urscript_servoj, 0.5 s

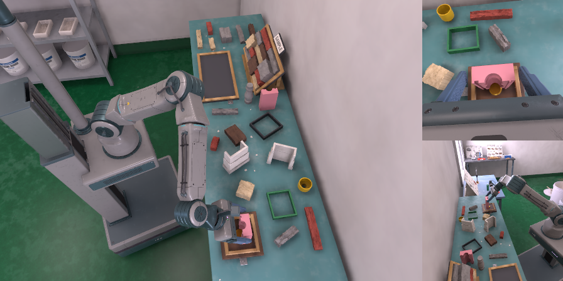R joints 28 54 -70 100 99 78 69, 354 -541 123, 64 -21 -74, -30 -95 0, 88. Torso joints 437. Base. Camera 192 -749 1019, 18 51 -84, 92 -39 -4
servoj([0.4893, 0.9445, -1.2218, 1.7501, 1.7205, 1.3678, 1.2124])
rq_move(50)
set_torso([0.437])
set_base([0.000, 0.000, 0.0000])

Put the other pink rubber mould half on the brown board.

servoj([0.3635, 0.8610, -1.2640, 1.7564, 1.6197, 1.4465, 1.1836])
set_base([0.000, 0.000, 0.0003])
